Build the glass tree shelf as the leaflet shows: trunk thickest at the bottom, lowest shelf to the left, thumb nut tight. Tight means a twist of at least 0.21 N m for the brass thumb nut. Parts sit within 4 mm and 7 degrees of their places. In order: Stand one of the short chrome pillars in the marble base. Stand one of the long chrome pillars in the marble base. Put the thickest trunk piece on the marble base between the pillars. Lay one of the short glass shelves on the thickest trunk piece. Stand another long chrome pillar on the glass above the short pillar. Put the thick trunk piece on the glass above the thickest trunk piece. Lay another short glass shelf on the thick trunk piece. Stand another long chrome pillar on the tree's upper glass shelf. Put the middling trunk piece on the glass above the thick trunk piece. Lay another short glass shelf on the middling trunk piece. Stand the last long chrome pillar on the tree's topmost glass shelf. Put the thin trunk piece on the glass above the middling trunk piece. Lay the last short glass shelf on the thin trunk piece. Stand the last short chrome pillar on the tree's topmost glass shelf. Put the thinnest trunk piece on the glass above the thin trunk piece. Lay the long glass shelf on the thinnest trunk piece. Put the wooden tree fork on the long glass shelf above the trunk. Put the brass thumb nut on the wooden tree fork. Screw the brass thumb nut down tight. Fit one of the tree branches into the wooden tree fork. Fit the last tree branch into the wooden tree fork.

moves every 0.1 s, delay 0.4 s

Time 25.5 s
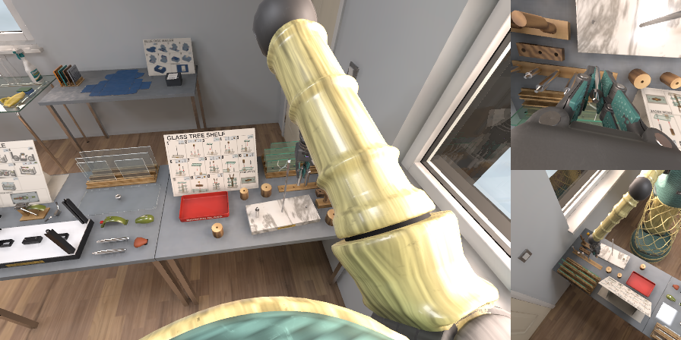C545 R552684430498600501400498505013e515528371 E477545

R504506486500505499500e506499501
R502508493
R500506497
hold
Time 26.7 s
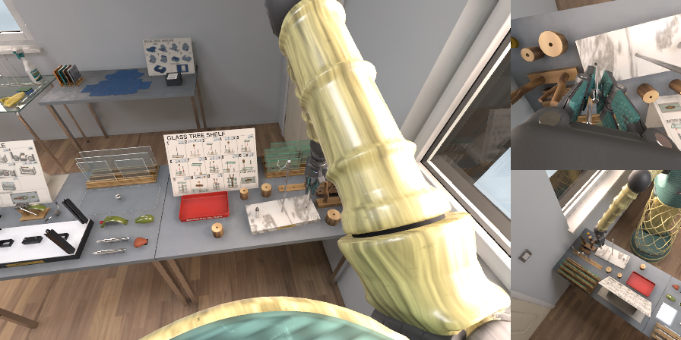C545 R559685410500600500404500529013e519520369 E477545

R499510499
R499520498
R500522498501500499500
R500518499
R499512498
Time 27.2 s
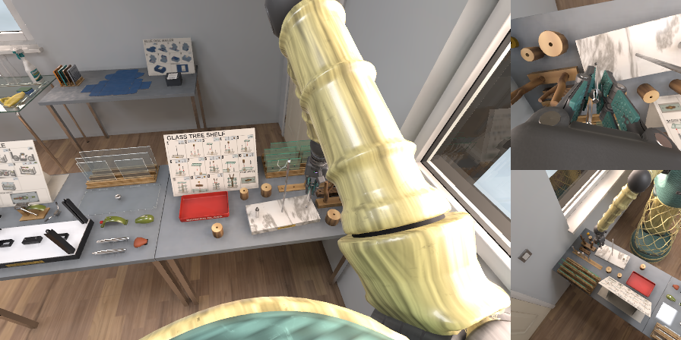C545 R559685410500600500404500529013e519520369 E477545

R499507499e501507503
R499505500
R499506500
R500504500
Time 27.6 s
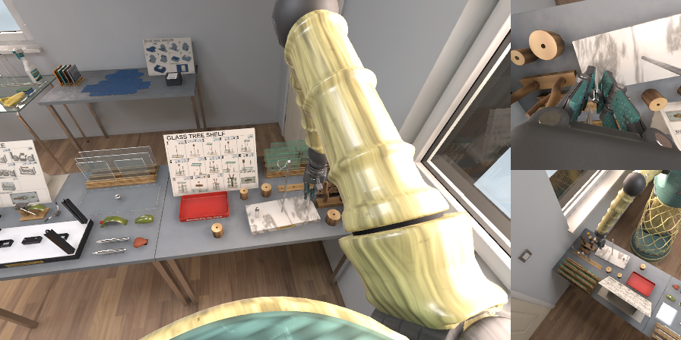C545 R559694409501600501404501529013e523526372 E477545

hold
hold
R499501499500500500521
hold
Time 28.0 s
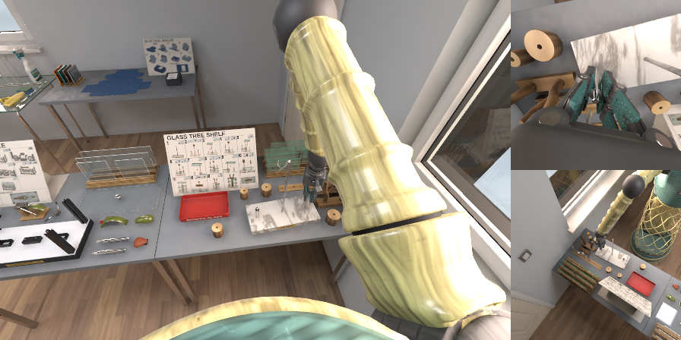C545 R559697409501600501404501529013e523529374 E477545

R500500500
hold
R500497500
R499487499
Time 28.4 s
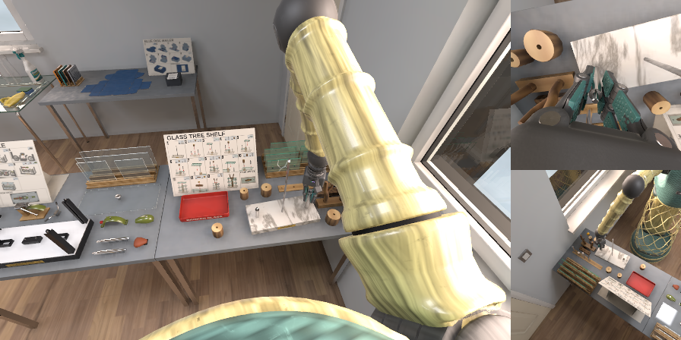C545 R559697409501600501404500529026e524529374 E477545

R500473499
R502460499501501499500e486471484
R507454498502501498500e485467480
R520459493505502495500
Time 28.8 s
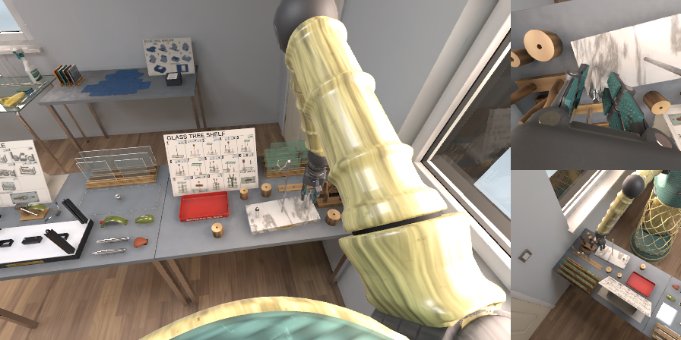C545 R559696409501600501404500529035e524529374 E477545

R534471489509504491500
R537482488510505490500
R533489488509505491500
R526494488508505492515
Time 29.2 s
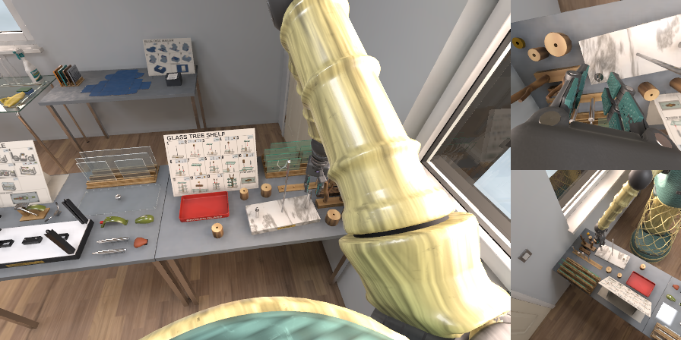C545 R561679408503600504405502530035e520517367 E477545

R516499488508507493500e583488494
R510504488509508493531e575499496
R503510489510510494500e566512500
R496517489511511495522e556524506
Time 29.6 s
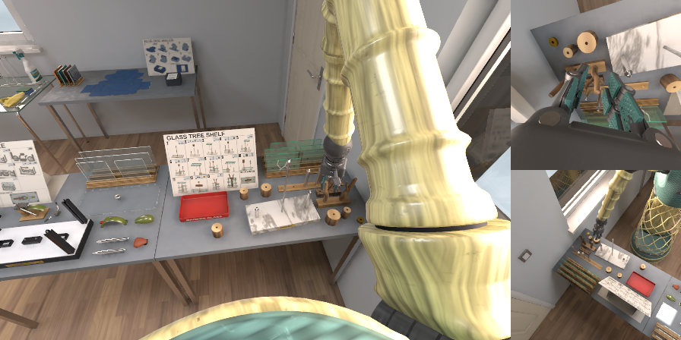C545 R576672403517597517408509537035e537503362 E477545

R492521488512512496500e543532511
R491523487513513496500e527538516
R492524486513512495500e513541520
R492526486512511494500e500545523
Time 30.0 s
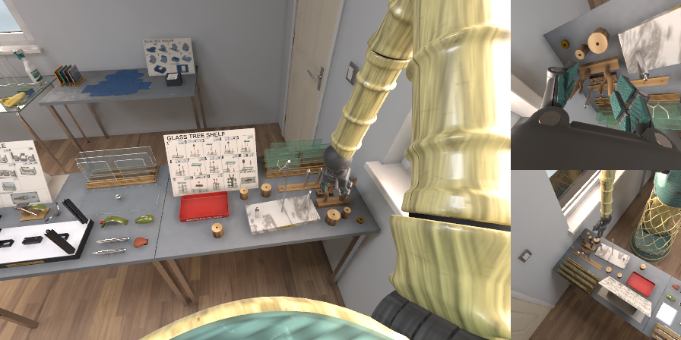C545 R579675399529592527415512551070e569502361 E477545

R493527486512511493500e490546524
R495527486511510493500
R497526488509508494500
R499526491508506496500
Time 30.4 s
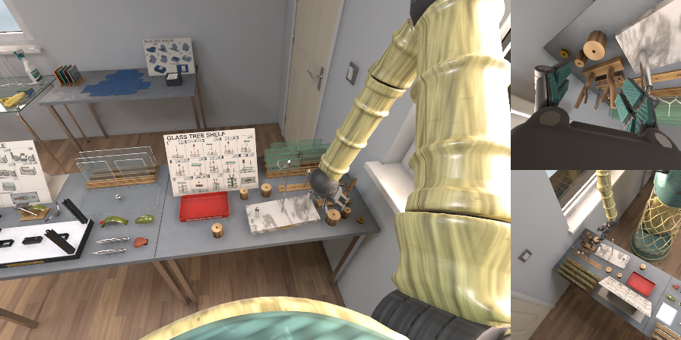C545 R576685393541584537426506567084e581517367 E477545

R501522495505504497500
R503518499502502498500
R502512502501501500500
R502507501
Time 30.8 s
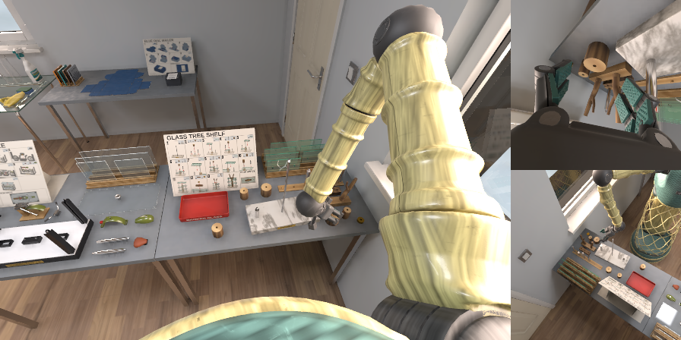C545 R574697388554573542437502578084e575536376 E477545

R501502500500500500500
hold
hold
hold
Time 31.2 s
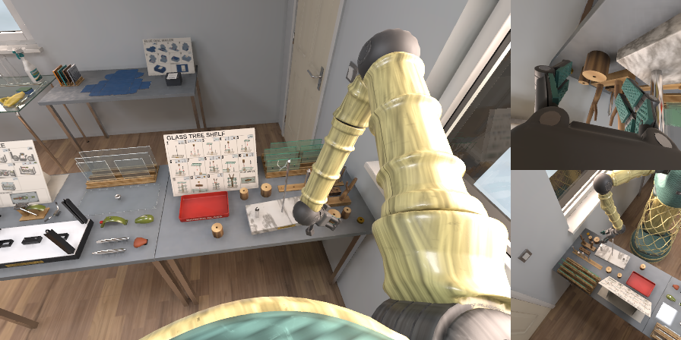C545 R575704387556571543439500580084e572547380 E477545

hold
hold
hold
R506507505
R512514510
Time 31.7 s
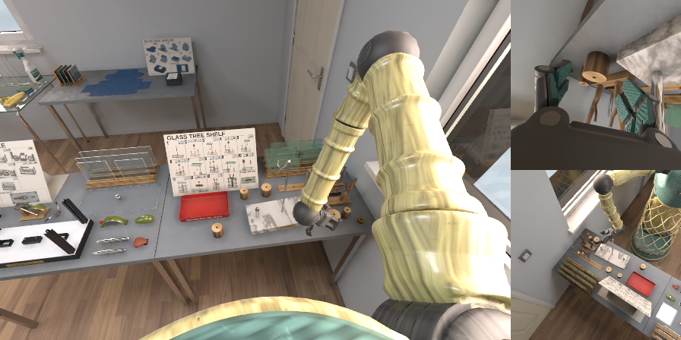C545 R576704387556571543439500580084e572547380 E477545

R516519512
R516520513
R515519511
R513517510
R510512507
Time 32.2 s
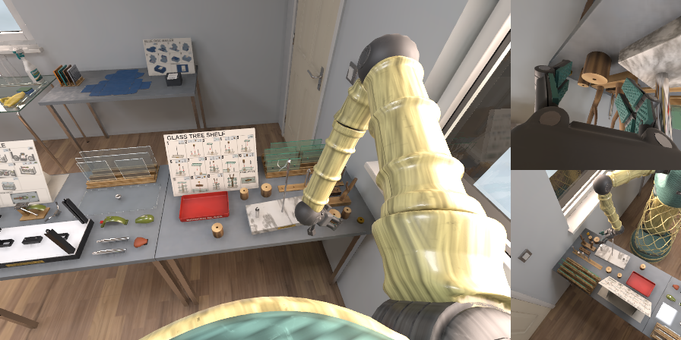C545 R578707390557571543439500580084e573550381 E477545

R507507504
R503503502
hold
hold
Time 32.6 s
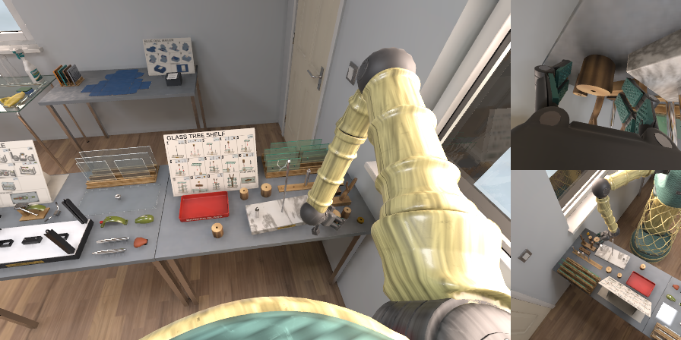C545 R585716395557571543439500580084e575557381 E477545

R499499499500500500460
R500499499500500500460
R500499500500500500460
R500500500501500500460
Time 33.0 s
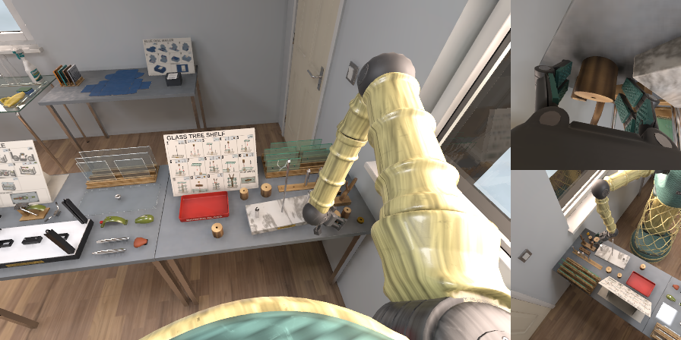C545 R587718396556571543439500580084e576558382 E477545

R499500500501500500490e502502500
R499500499500500500490e502500500
R500500499500500500490e501499500
Re501500500
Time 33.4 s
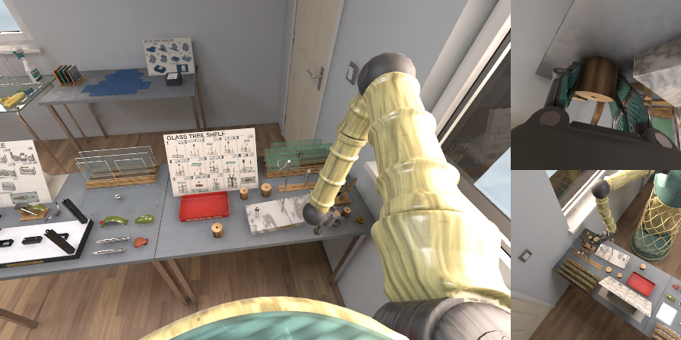C545 R587717396556571543439500580057e576558381 E477545

hold
hold
hold
hold
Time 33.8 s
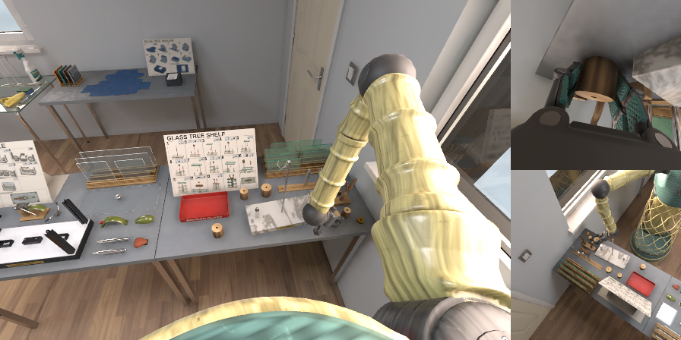C545 R586718396556571543439500580056e576559381 E477545

hold
R499487500500499500500
R498472500
R494459500500496499500
R489451499500491497500e498456490
R485448500500487496500
